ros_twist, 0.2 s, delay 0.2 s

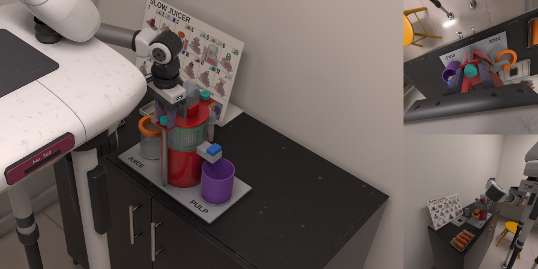R 486 -2 264, 0 0 -100, 13 99 0, 35. Base. Camera -380 -844 1267, 58 48 -66, 67 -74 5

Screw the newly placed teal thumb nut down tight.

twist: {linear: {x: 0.000, y: 0.002, z: 0.004}, angular: {x: 0.01, y: 0.00, z: 2.19}}
gripper: {position: 0.035}
cmd_vel: {linear: {x: 0.000, y: 0.000}, angular: {z: 0.00}}
